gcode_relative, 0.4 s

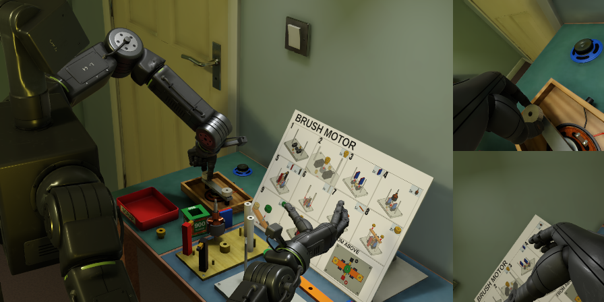R 505 -221 250, 42 89 16, 90 -43 1, 81, tips 13 -10 103, 18 89 104, 3 90 105, -11 90 102, -24 88 86. L 524 307 53, 0 0 -100, -10 -100 0, 11, tips 14 -23 104, 13 -55 105, 6 -37 53, -8 -36 47, -18 -35 42. Base. Camera -98 -1059 884, 40 80 -45, 90 -45 0

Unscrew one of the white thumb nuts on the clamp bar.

T2 G91 G1 X0.1 Y0.0 Z2.8 A-0.1 B0.1 C-4.0 S13.1
T2 M100 (thumb) -1.6 17.5 5.4
T2 M100 (index) -3.0 -17.7 5.8
